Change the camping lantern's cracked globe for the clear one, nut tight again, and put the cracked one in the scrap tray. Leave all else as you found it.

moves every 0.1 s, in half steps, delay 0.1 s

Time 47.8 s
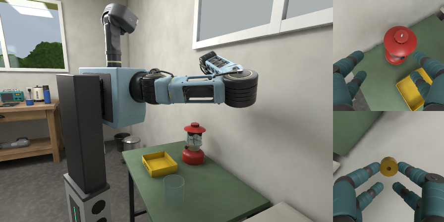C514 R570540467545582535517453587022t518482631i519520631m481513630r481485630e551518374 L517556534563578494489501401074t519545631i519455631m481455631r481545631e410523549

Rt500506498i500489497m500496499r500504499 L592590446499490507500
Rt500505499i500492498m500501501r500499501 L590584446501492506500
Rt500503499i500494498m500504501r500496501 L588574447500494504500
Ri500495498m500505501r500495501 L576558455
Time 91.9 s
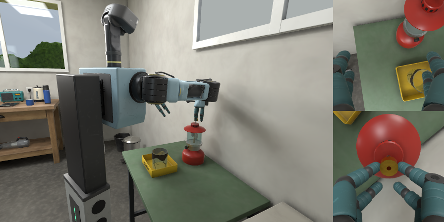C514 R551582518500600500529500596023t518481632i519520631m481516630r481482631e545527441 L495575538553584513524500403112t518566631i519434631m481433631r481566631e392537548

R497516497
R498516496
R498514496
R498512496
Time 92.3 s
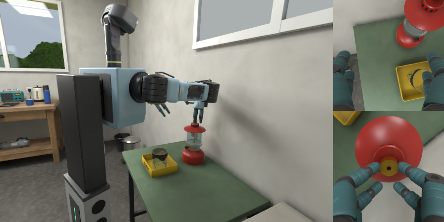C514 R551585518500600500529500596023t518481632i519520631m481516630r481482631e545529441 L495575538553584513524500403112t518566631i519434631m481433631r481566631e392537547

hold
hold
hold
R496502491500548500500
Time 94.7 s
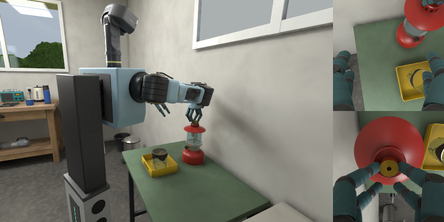C514 R547586524500600500401500483023t518481632i519521631m481516630r481482631e540533447 L495575538553584513524500403112t518566631i519434631m481433631r481566631e392537547

R522500495500656500500
R521500488500656500500
R519500485500656500500
R515500480500656500500
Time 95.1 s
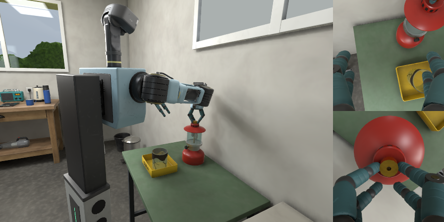C514 R550586523500600500417500556023t518481632i519521631m481516630r481482631e540533447 L495575538553584513524500403112t518566631i519434631m481433631r481566631e392537547

R512500477499648498500t500502499i500498500
R507500481500608500500t500501500i500499500
R501498488500560500500t500499500i500501500m500501500r500499500
R499500494500524500500t500496500i500503500m500504500r500496500
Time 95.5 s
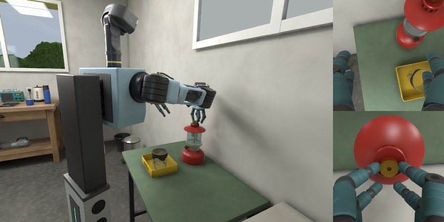C514 R551586521500600500471500596025t518480632i519522632m481516630r481482631e542535444 L495575538553584513524500403112t518566631i519434631m481433631r481566631e392537547

Rt500495500i500505500m500506500r500494500
Rt500493499i500506499m500507500r500494500
R501498497t500496499i500502499m500506500
hold
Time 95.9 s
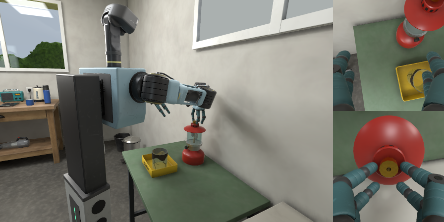C514 R551586521500600500473500596036t518474631i519526631m481523631r481476631e542535444 L495575538553584513524500403112t518566631i519434631m481433631r481566631e392537547

R499498498500492500500t501501500i500499500
R495498504500450500500
R490498511500402500500
R485496516500366500500
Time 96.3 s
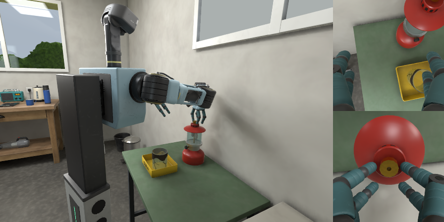C514 R551586522500600500444500583034t519475631i519526631m481525631r481475631e541534445 L495575538553584513524500403112t518566631i519434631m481433631r481566631e392537547

R481496515500350500500
R479496512502344499500
R476496504500342500500
R474496501501342502500
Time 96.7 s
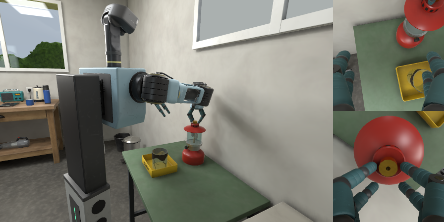C514 R547585524500600500401500511034t519475631i519525631m481525631r481475631e539532448 L495575538553584513524500403112t518566631i519434631m481433631r481566631e392537547

R475496494500342500500
R475498489500342500500
R477498484500342500500
R482498480501342502500
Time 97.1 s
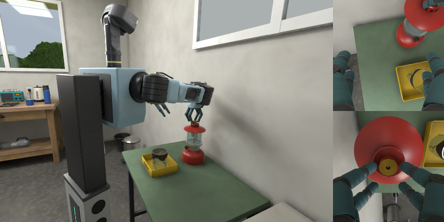C514 R544585523500600500422500438034t519475631i519525631m481525631r481475631e541532446 L495575538553584513524500403112t518566631i519434631m481433631r481566631e392537547

R487498475501342502500
R492498473501342502500
R496500471500342500500
R503500472500342500500
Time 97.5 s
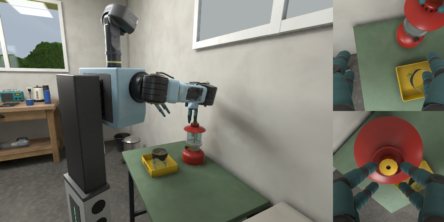C514 R542585519500600500510500400034t519475631i519525631m481525631r481475631e544531443 L495575538553584513524500403112t518566631i519434631m481433631r481566631e392537547

R507498473500342500500
R513498476500342500500
R517498479500342500500
R519500485500342500500
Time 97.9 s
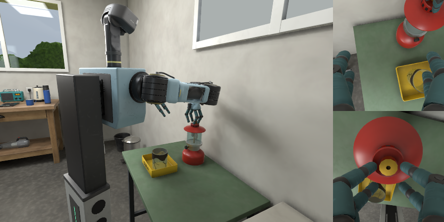C514 R544585516500600500577500436034t519475631i519525631m481525631r481475631e546530439 L495575538553584513524500403112t518566631i519434631m481433631r481566631e392537547

R521500488500342500500
R524498494500342500500
R523498498500342500500
R522498505500342500500
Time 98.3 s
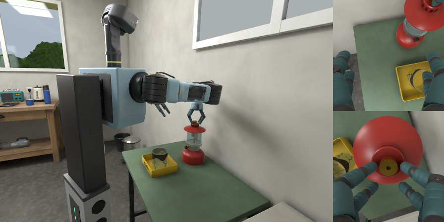C514 R548585515500600500595500530034t519475631i519525631m481525631r481475631e547529438 L495575538553584513524500403112t518566631i519434631m481433631r481566631e392537547

R520500511500342500500t500505500i500495500m500496501r500505500
R517498514500342500500
R512498517500350500500t500505500m500496500
R508498512500390500500t500501500i500495500m500495500r500504500
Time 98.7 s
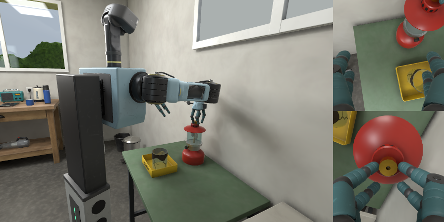C514 R551585518500600500539500592026t519479631i519521631m481521631r481480631e545528441 L495575538553584513524500403112t518566631i519434631m481433631r481566631e392537547

Rt500504499i500495499m500494499r500505499
Rt500509497i500488496m500487496r500512496
Rt500514494i500481492m500482492r500518492
Rm500484493r500516493
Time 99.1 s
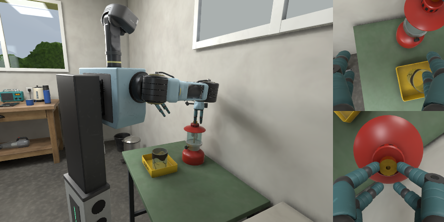C514 R552585519500600500523500597021t519481630i519518630m481510628r481490628e545528442 L495575538553584513524500403112t518566631i519434631m481433631r481566631e392537547

Rt499514495i500479492m500488495r500512495
R497498493500526500500t499513496i500481493m500494498r500506498
R494498487500574500500t500512497i500483494m500496499r500504499
R489498481500618500500t500511497i500484494
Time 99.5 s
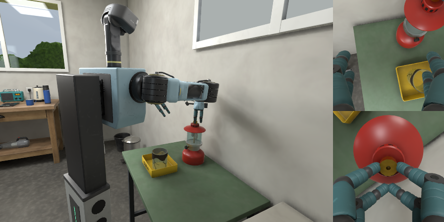C514 R551585518500600500543500590020t518482631i519518630m481506627r481494627e545528441 L495575538553584513524500403112t518566631i519434631m481433631r481566631e392537547

R484498479500646500500i500485495m500497499r500502499
R480498480500654500500t500509497i500488496m500501500r500500501
R478498486500658500500t500506498i500491497m500503501r500497501
R476498491500658500500t500504499i500493498m500505502r500495502
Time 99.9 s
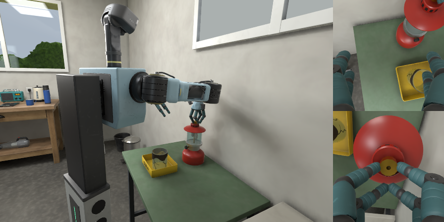C514 R549585515500600500593500537021t518482631i519519631m481508627r481492628e547529438 L495575538553584513524500403112t518566631i519434631m481433631r481566631e392537547

R474500496500660500500t500503499i500495498m500506502r500494502
R474500501500660500500t500504499i500494498
R476500506500658500500t500505499i500492498m500501501r500499501
R479500512500658500500t500508497i500488496m500496498r500504498
